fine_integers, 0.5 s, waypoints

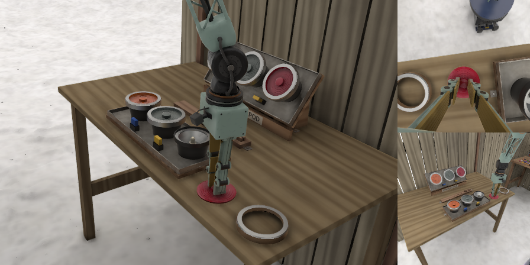R 734 -416 31, 0 0 -100, 27 96 0, 27. Base. Camera 106 -1147 679, 54 70 -46, 81 -59 5
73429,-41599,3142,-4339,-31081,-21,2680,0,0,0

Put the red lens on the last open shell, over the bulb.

74100,-39201,9392,-4342,-31089,-17,0,-8,0,0
